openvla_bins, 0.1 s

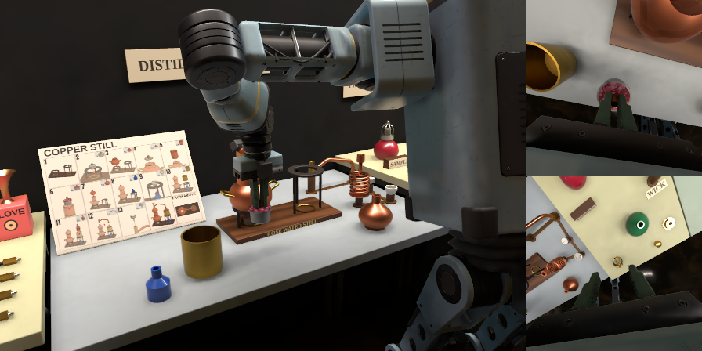R 614 -303 1268, 4 95 31, 99 -7 12, 50. L -8 67 977, 4 95 31, 89 -18 43, 11. Base. Camera 1257, -4 -95 -31

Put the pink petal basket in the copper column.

128 128 128 128 128 128 116 125 109 131 128 128 128 0 128 128 128
